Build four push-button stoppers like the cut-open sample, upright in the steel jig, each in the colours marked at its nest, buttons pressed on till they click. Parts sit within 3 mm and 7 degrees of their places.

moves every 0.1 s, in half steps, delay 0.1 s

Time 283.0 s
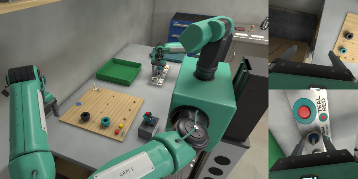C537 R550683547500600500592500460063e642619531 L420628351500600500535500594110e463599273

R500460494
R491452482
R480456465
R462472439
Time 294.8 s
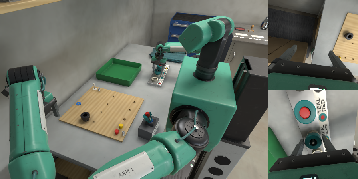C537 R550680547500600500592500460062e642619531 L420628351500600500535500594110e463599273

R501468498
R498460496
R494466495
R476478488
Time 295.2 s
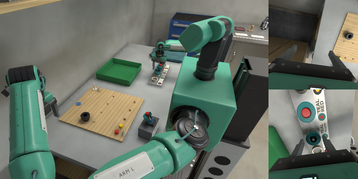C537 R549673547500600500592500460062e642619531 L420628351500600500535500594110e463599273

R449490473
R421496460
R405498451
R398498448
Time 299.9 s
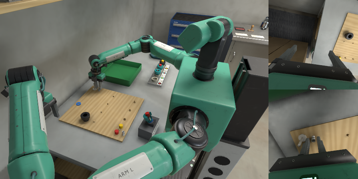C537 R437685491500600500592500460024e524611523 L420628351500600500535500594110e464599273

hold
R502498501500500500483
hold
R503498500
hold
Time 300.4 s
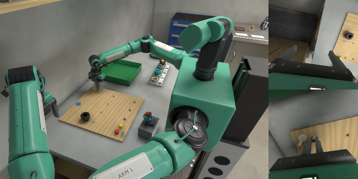C537 R437685491500600500592500460013e523611523 L420628351500600500535500594110e464599273

R503488500
R502468501
R510442506
R527418512
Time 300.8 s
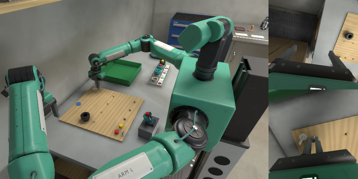C537 R439677492500600500592500461013e525609524 L420628351500600500535500594110e464599273

R550422524
R577444536e568470544
R595470546e585480551
R601488551
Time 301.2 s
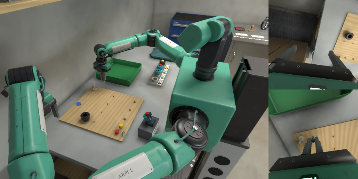C537 R452667498499600501592501460013e539602533 L420628351500600500535500594110e464599273

R602498549
R604500551
R602498549
R604500551
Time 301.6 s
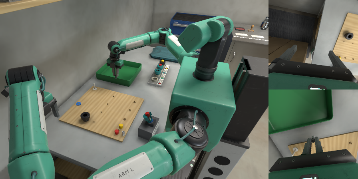C537 R473666509499600501592501461013e561603543 L420628351500600500535500594110e464599273

R603500548
R605500549498500499500
R602498549
R602498549
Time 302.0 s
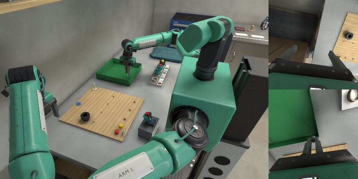C537 R498667521500600500592500461013e585607547 L420628351500600500535500594110e463599273

R601498548
R602498549
R601498548
R602498547
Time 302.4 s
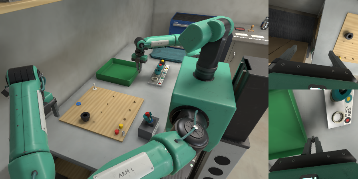C537 R516667530500600500592500461013e609612545 L420628351500600500535500594110e463599273

R602498547
R602498549
R601498548e594526459
R598498546e586532457
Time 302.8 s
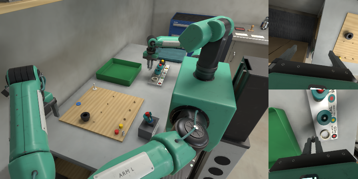C537 R538666541500600500592500460013e631617537 L420628351500600500535500594110e463599273

R581498537
R555500525
R530498514
R512498505
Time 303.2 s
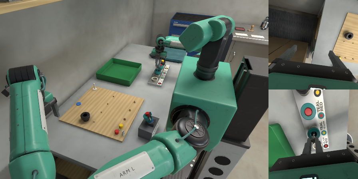C537 R550667547500600500592500460013e642621531 L420628351500600500535500594110e463599273

R503498500500500500500
hold
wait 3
R498498496
hold
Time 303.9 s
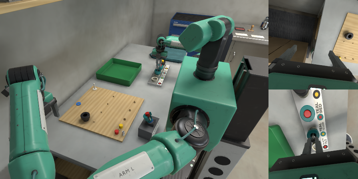C537 R550667547500600500592500460013e642621531 L420628351500600500535500594110e463599273

hold
hold
R503506497
R500514497
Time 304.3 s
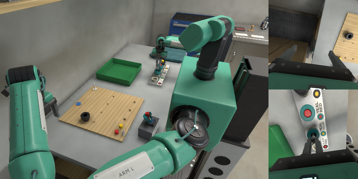C537 R550667547500600500592500460013e642621531 L420628351500600500535500594110e463599273

R500518497
R501516498
R501520498
R501524498
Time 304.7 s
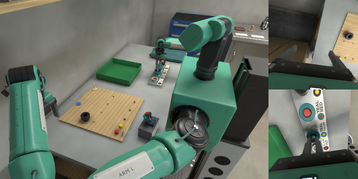C537 R550672547500600500592500460013e642620531 L420628351500600500535500594110e463599273

R501522498
R501516498
hold
R501500498
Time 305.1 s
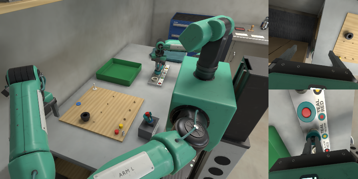C537 R550675547500600500592500460013e642620531 L420628351500600500535500594110e463599273

hold
hold
R501498498500500500521
hold
hold
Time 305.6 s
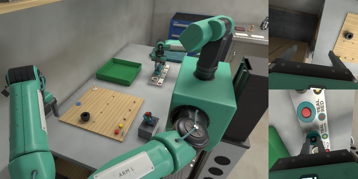C537 R550675547500600500592500460034e642620531 L420628351500600500535500594110e463599273

hold
R501492498
R501482498
R498482490
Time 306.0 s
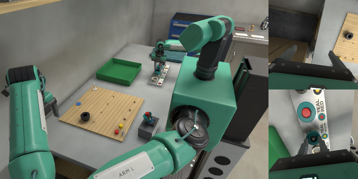C537 R550674547500600500592500460034e642620531 L420628351500600500535500594110e463599273

R491490474
R478496448e483502511
R466498422
R456498403
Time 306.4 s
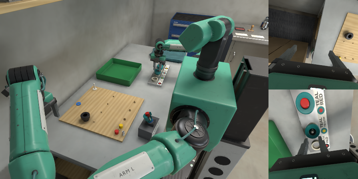C537 R544673534500600500592500460034e639620533 L420628351500600500535500594110e463599273

R453498395
R451498393
R453498395
R453498395500498500500
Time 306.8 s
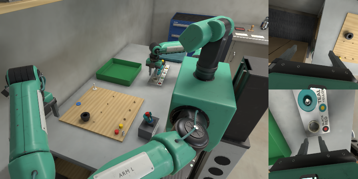C537 R535673515500600500592500460034e625615540 L420628351500600500535500594110e463599273

R453498395
R453498395e383472527
R451498394499500502500e369470523
R451498394e362468515
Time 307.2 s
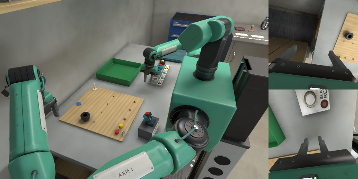C537 R523673490500600500592500461034e601610546 L420628351500600500535500594110e463599273

R452500392e353472504
R453498395e349474490
R451498394e343476478
R451500396e348482466
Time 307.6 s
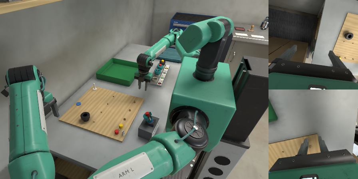C537 R515673470501600500592500461034e569604545 L420628351500600500535500594110e463599273

R450500395499498502500e348486451
R451502394e356490441
R451500394
R451498396
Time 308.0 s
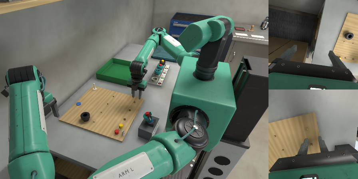C537 R504673448500600500592500462034e538601533 L420628351500600500535500594110e463599273

R453498395
R453498395e394498411
R453500395e404494406
R451498396500500503500e414500404
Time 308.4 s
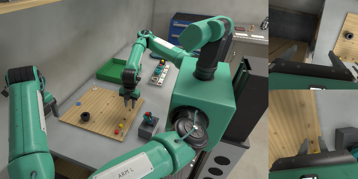C537 R494674425501600500592499462034e515601514 L420628351500600500535500594110e463599273

R453498400e425504406
R461498415
R472500440499498502500
R486500467
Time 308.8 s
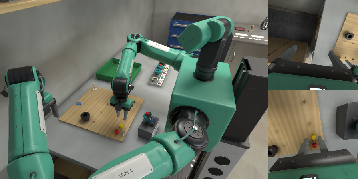C537 R485674406500600501593500463034e502601497 L420628350500600500535500594110e463599273

R495498488
hold
hold
hold
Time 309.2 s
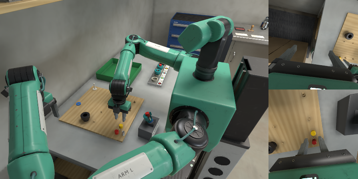C537 R484673405500600500593500463034e501602495 L420628351500600500535500594110e463599273

hold
R503498503
R503500505
hold
hold
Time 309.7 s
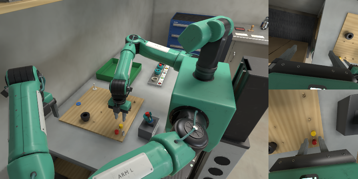C537 R484674406500600500593500463034e501602496 L420628351500600500535500594110e463599273

hold
R504520501
R504544501
R504556501
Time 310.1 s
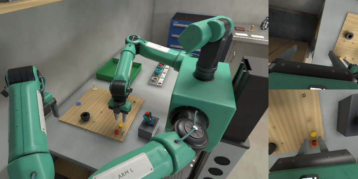C537 R485678406500600500593500463034e501604496 L420628351500600500535500594110e463599273

R503552500
R503538500
R503524503
R503510503
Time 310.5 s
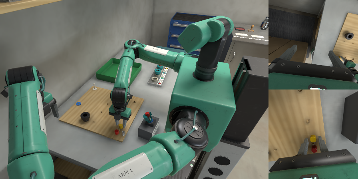C537 R485687406500600500593500463034e500610495 L420628351500600500535500594110e463599273

hold
hold
hold
R502498501500500500476
hold
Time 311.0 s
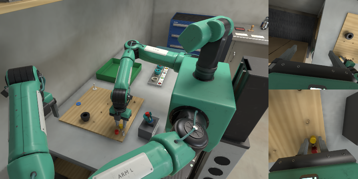C537 R485687406500600500593500463030e500610495 L420628351500600500535500594110e463599273

hold
hold
R503488500
R503470500
R502444501
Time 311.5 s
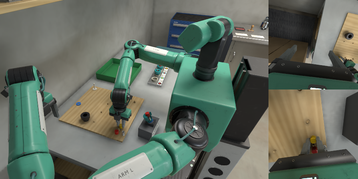C537 R485686406500600500593500463021e500609495 L420628351500600500535500594110e463599273

R502420501
R503420503
R503442505
R512468523
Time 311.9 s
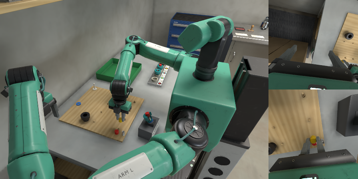C537 R485670406500600500593500463021e502601497 L420628351500600500535500594110e463599273

R524488549e529490543
R536496575e549490570
R546498591
R550500599
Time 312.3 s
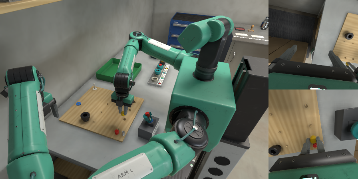C537 R490669418499600500593501463021e512598510 L420628351500600500535500594110e463599273

R550500602
R550498602
R550498602
R550500602e615504578
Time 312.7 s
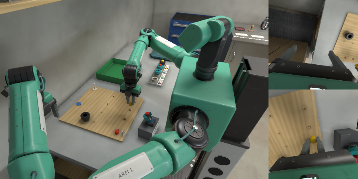C537 R500669439499600500593501463021e532600529 L420628351500600500535500594110e464599273

R550500602e622504569
R550498599e627510560
R550498599e635516554
R550498602e641516540
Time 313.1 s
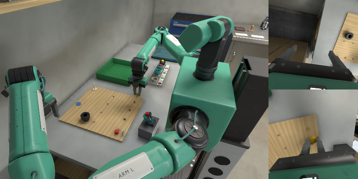C537 R510669460499600500593501463021e560602542 L420628351500600500535500594110e463599273

R550500602501500498500
R548500601
R548498601
R548498601
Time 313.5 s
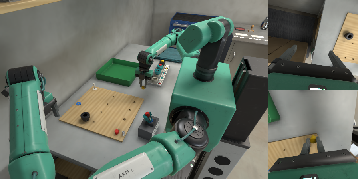C537 R520669482500600500593500463021e591608547 L420628351500600500535500594110e463599273

R548498601
R547498600
R547498600
R547498602
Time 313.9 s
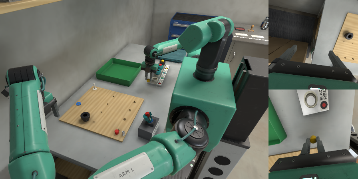C537 R530669504500600500593500463021e618614542 L420628351500600500535500594110e463599273

R548500601
R548500601500500500500
R548498601e558520468
R547498600
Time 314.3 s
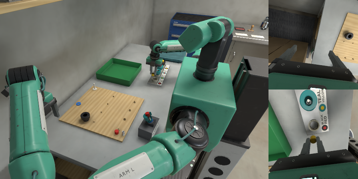C537 R541669528500600500593500463021e635618535 L420628351500600500535500594110e463599273

R544498597
R540500580501500498500
R528498557
R515498531
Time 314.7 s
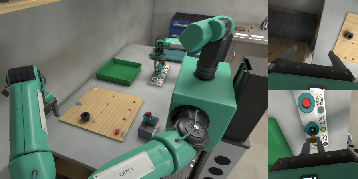C537 R549669544500600500593500463021e642620531 L420628351500600500535500594110e463599273

R505496512
hold
hold
hold
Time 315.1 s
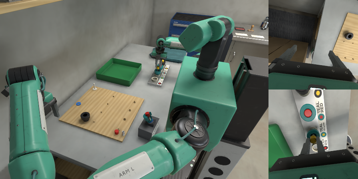C537 R550669547500600500593500463021e642620531 L420628351500600500535500594110e463599273

hold
hold
R501498496
R500498494
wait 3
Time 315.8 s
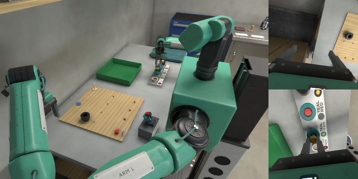C537 R550669547500600500593500463021e642620531 L420628351500600500535500594110e463599273

R503506500
R504516501e497506500
R503520500
R501518498
R501518498
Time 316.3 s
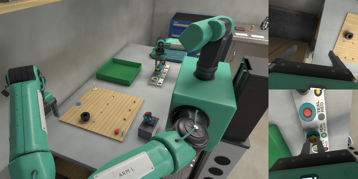C537 R550672547500600500593500463021e642620531 L420628351500600500535500594110e463599273

R501518498
R501518498
R501516498
R501516498
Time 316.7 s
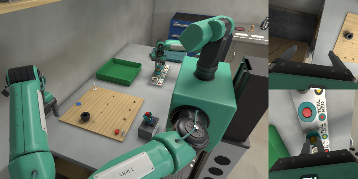C537 R550675547500600501593500463021e642620531 L420628351500600500535500594110e463599273

R501514498
R501506498
R501500498
R501498498
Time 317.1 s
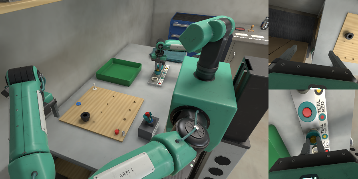C537 R550675547500600501593500463021e642620531 L420628351500600500535500594110e463599273

hold
R503498497
hold
R501498498500500500520
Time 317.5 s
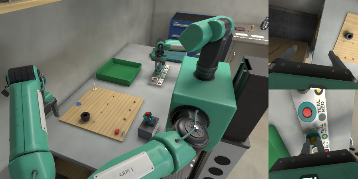C537 R550675547500600501593500463021e642620531 L420628351500600500535500594110e463599273

hold
hold
hold
R501496498
R501484498
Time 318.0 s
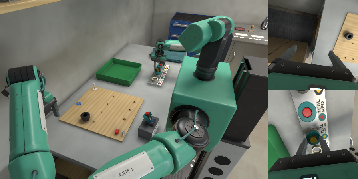C537 R550675547500600500593500463041e642620531 L420628351500600500535500594110e463599273

R501472498
R500476497
R497488495
R479496485
